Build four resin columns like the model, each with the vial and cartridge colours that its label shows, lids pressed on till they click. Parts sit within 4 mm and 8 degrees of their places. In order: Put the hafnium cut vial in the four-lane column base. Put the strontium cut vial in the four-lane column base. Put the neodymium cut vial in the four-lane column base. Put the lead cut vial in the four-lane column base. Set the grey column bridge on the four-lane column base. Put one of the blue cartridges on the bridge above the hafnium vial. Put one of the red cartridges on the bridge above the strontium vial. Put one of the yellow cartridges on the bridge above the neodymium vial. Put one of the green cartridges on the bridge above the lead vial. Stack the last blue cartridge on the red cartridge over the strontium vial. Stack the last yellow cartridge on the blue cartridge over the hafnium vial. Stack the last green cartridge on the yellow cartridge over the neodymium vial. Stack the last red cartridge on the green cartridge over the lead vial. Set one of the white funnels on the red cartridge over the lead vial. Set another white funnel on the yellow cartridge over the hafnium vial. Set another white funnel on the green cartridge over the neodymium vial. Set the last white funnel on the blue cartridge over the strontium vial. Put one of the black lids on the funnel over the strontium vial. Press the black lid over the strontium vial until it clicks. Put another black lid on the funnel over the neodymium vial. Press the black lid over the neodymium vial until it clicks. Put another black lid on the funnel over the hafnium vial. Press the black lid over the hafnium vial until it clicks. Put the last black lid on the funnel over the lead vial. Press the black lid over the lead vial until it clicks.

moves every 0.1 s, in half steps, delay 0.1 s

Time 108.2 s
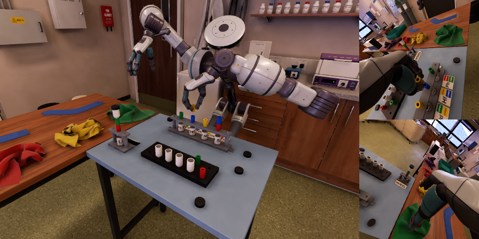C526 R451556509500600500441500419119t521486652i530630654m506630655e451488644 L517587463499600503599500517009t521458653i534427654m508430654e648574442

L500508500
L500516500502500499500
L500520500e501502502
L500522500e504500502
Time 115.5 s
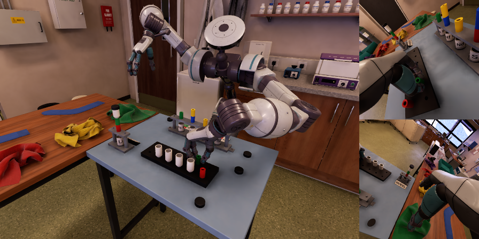C526 R451556509500600500441500419119t521486652i530630654m506630655e451488644 L520618403500600500586500450013t522462653i534428655m509428655e633589441

L500488500t500494498i499503498m500502498
L501474502t502487496i499505497m499505497
L502454508500498500500t502483495i498507497m499507497
L505440520502494499500
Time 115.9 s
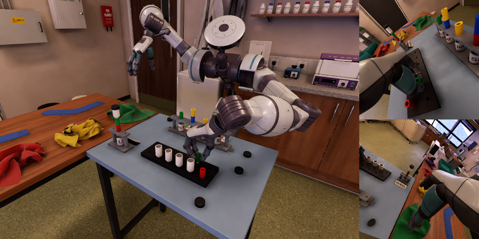C526 R451556509500600500441500419119t521486652i530630654m506630655e451488644 L520614404500600500587500450010t521460652i534429654m509429654e633588441

L512436549502486499500i498508498e538474501
L518440575502478499500t502486496e561476506
L523448588500474500500e570482510
L524452594502472499500i499508497e569482511
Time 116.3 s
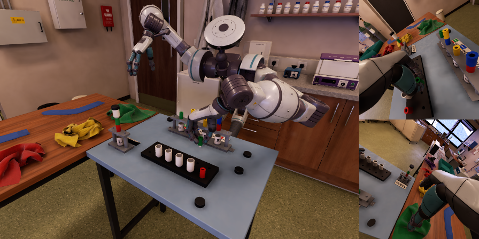C526 R451556509500600500441500419119t521486652i530630654m506630655e451488644 L523601416500600501592500461009t521459652i533429655m509429654e640583442

L522458595503470501500e563484513
L522460595503470501500e556484514
L524464594503472501500e552478514
L522468591503474501500e544478512
